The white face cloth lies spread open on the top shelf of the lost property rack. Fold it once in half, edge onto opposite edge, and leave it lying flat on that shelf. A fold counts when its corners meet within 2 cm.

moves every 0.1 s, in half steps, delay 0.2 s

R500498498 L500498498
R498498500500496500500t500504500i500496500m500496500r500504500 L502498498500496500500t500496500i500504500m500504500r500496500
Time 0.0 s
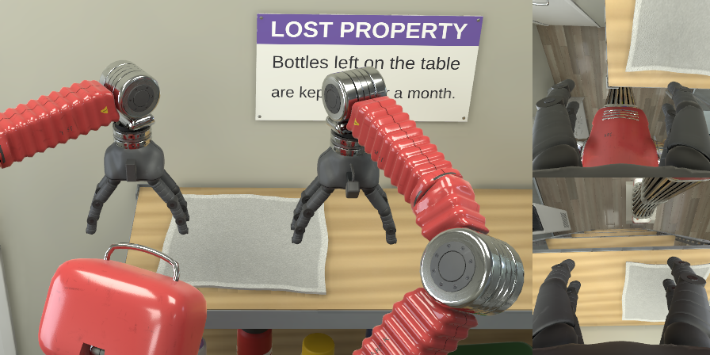C531 R536698539500600500400500497126t518426647i518574647m482574647r482426647e568665468 L453704551500600500600500503126t518574647i518426647m482426647r482574647e390662501

R495500503502490502500t500507500i500493500m500493500r500507500e512510511 L504498501498490498500t500493500i500507500m500507500r500493500
R492500509504484503500t500510500i500490500m500490500r500510500e521518519 L505500503496484497500t500490500i500510500m500510500r500490500
R491502512505478505500t500510500i500490500m500490500r500510500e524522521 L509502506495476497500t500489500i500511500m500511500r500489500
R490504516505472505500t500509500i500490500m500490500r500510500 L513504507495470495500t500491500i500511500m500511500r500489500
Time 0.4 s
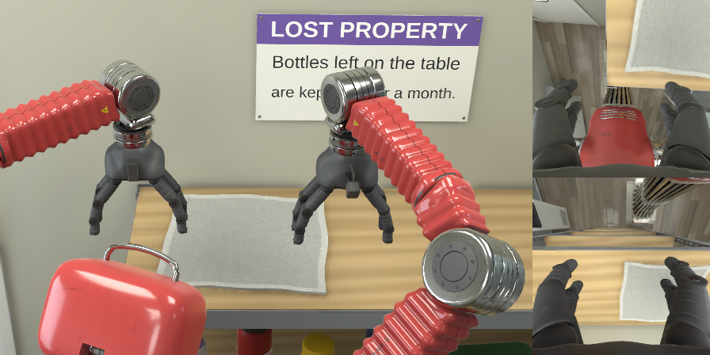C531 R535699540499600501400499493121t518431647i518568647m482568647r482432647e569665469 L454704551501600499600499508121t518569647i518431647m482431647r482569647e390662501

R486506518507466506500t500507500i500489500m500489500r500511500 L515506505495466493500t500493500i500511500m500511500r500489500
R484508517509464506500t500505500i500489500m500489500r500511500 L513506505495464495500t500495500i500511500m500511500r500489500
R482508517509464508500t500505500i500489500m500489500r500511500 L511506506493462494500t500495500i500511500m500511500r500489500
R486510518507462508500t500506500i500489500m500489500r500511500 L513508507493462492500t500494500i500511500m500511500r500489500
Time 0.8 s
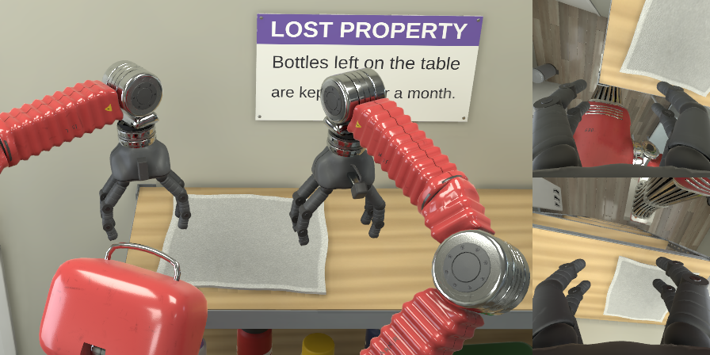C531 R533700544495600504404497472097t518443647i518556647m482556647r482444647e572669473 L456705553505600496596496529097t518557647i518445647m482445647r482555647e392662502

R488512518507462508500t500507500i500489500m500489500r500511500 L515510507493462492500t500493500i500511500m500511500r500489500
R486512518507464508500t500508500i500489500m500489500r500511500 L513512507493462494500t500492500i500511500m500511500r500488500
R485512515509464508500t500509500i500489500m500489500r500511500 L511512504493462494500t500491500i500512500m500512500r500488500e496506507
R487514514509464506500t500509500i500488500m500488500r500512500 L511512504495462493500t500491500i500512500m500512500r500488500e492506509
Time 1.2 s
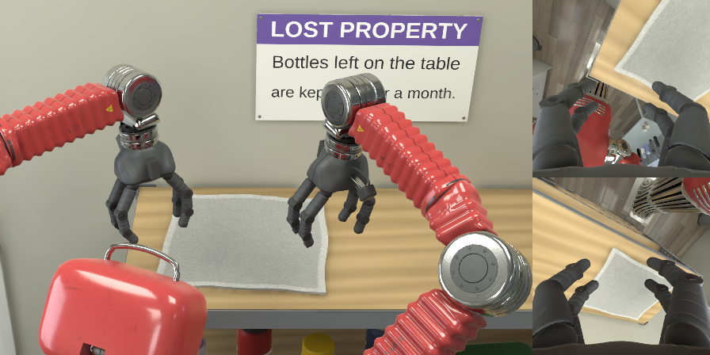C531 R529703548488599507415494448077t518450647i518543647m482543647r482457647e575672477 L459708554511599493584494554076t518550647i518458647m482458647r482542647e393663503

R489516514509464506500t500509500i500488500m500488500r500512500 L511512504495464493500t500491500i500512500m500512500r500488500
R489518514507464508500t500509500i500488500m500488500r500512500 L511514504493462492500t500491500i500512500m500512500r500488500
R489518514507462508500t500509500i500488500m500488500r500512500 L509516504493462492500t500490500i500512500m500512500r500489500
R489520514507464508500t500510500i500494500m500494500r500506500 L509514504493464494500t500490500i500506500m500506500r500494500e486506507
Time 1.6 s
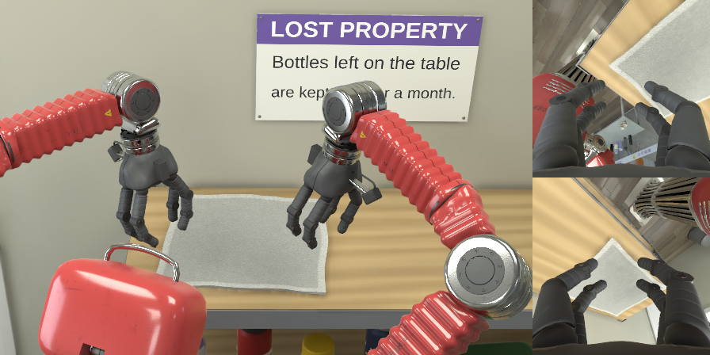C531 R526706551482598509432494427053t518461647i518529647m482529647r482471647e578675480 L462711556517598493567494574052t518539647i518471647m482471647r482529647e392664504

R489520512509462506500t500511500i500495500m500495500r500505500 L508516502493462494500t500489500i500505500m500505500r500495500e484506509
R492522511509464506500t500511499 L507518504493462492500t500489500
R492524509507464508500t500504499i500492498m500492498r500508498 L508518502493462492500t500496499i500508498m500508498r500492498
R494526507507464508500t500513496i500479492m500479492r500521492 L506516501493462494500t500487495i500520492m500520492r500480492
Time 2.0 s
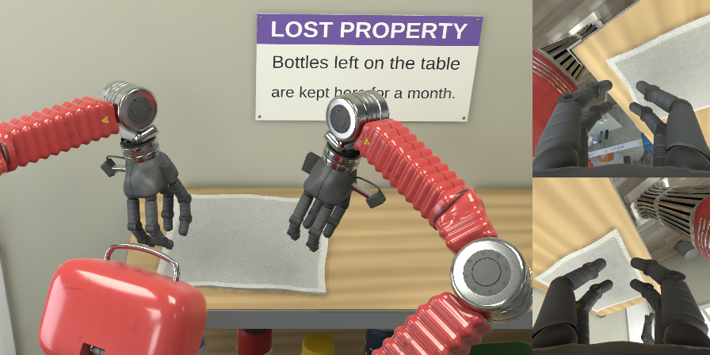C531 R524711554475596508453495412031t518473647i518521647m482521647r482479647e580680483 L464715557523597493544495590031t518526647i518480647m482480647r482520647e390665505

R495526505507464508500t500503500i500500499m500500499r500500499 L506518501495462495500t500497500i500499500m500499500r500501500e484504501
R495524505507466506500t500503500i500499500m500499500r500501500 L504518501495466495500t500495499i500502499m500502499r500498499e479506504
R495524505507470506500t500498502i500511504m500511504r500489504 L502518498495470495500t500503503i500489504m500489504r500511504
R497526504505480503500 L500516500497482495500t500502501
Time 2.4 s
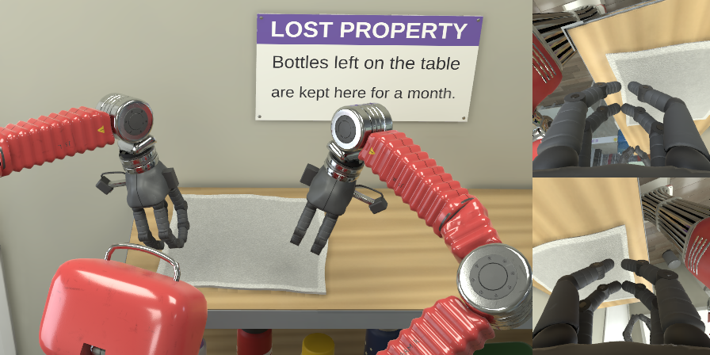C531 R523716556468595505478498403012t518483645i518510644m482510644r482490644e583684486 L466719557529596496518498598011t518517645i518490644m482490644r482510644e388664505

R500532500 L502518498498492498500t500502501
R500524498 L503514496
R498510498
hold
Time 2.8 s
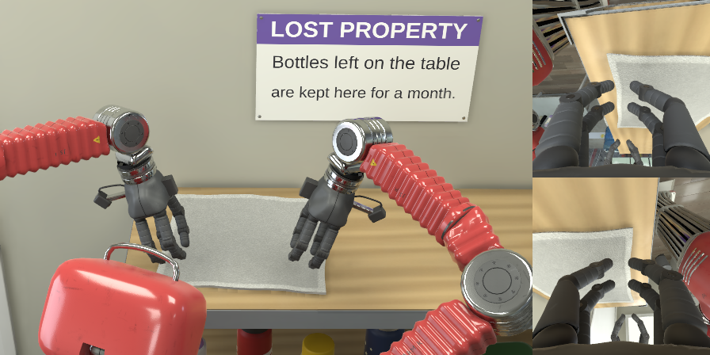C531 R522723557466594504489500401021t518481647i518518647m482518647r482482647e585688488 L466723558532595497507500600021t518519647i518482647m482482647r482518647e385665505

hold
R500496498
hold
hold
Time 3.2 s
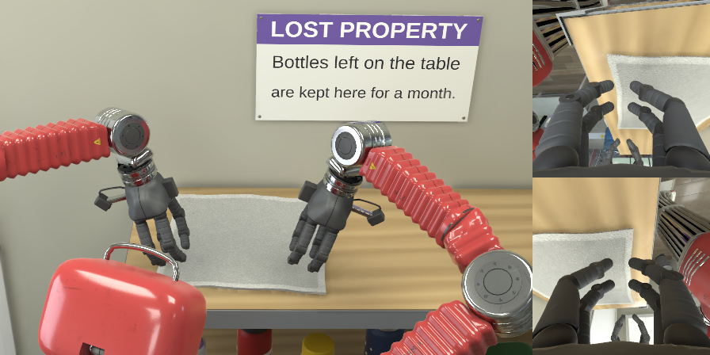C531 R522723557466594504489500401021t518481647i518518647m482518647r482482647e586689488 L466723558532595497507500600022t518519647i518482647m482482647r482518647e385665505

R501494496 L501496496
R501494496
hold
L500496498
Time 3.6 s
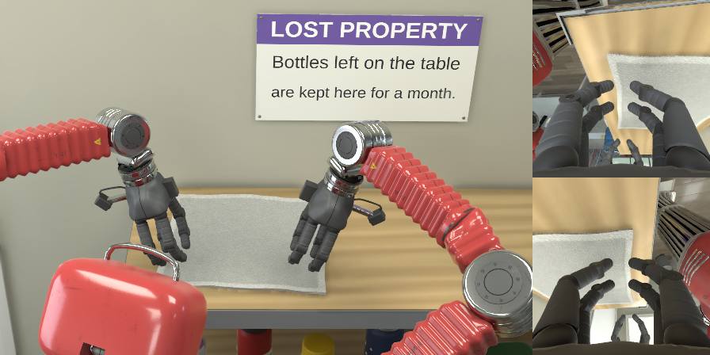C531 R522723557466594504489500401021t518481647i518518647m482518647r482482647e586689488 L466723558532595498507500600022t518519647i518482647m482482647r482518647e385665505

hold
R500500500 L500500500
R498512500 L500512498
R498524500498502502500 L500524498
